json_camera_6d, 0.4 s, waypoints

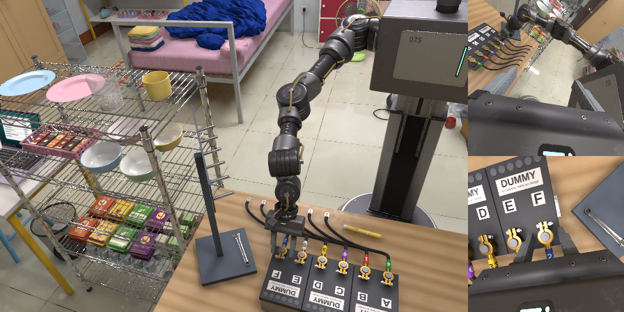R 149 290 1058, -3 95 32, -93 -14 33, 46. L 625 -182 843, -75 24 62, 11 -88 47, 110. Camera 1001, -11 -76 -64
{"right": {"position": [0.149, 0.290, 1.058], "rotation": [-0.357, 0.286, -0.889, -0.933, -0.145, 0.328], "gripper": 0.046}, "left": {"position": [0.625, -0.182, 0.843], "rotation": [-0.658, -0.418, -0.626, 0.107, -0.875, 0.471], "gripper": 0.110}}

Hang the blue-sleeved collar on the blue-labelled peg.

{"right": {"position": [0.149, 0.292, 1.059], "rotation": [-0.357, 0.286, -0.889, -0.933, -0.146, 0.328], "gripper": 0.006}, "left": {"position": [0.625, -0.182, 0.843], "rotation": [-0.658, -0.418, -0.626, 0.107, -0.875, 0.471], "gripper": 0.110}}
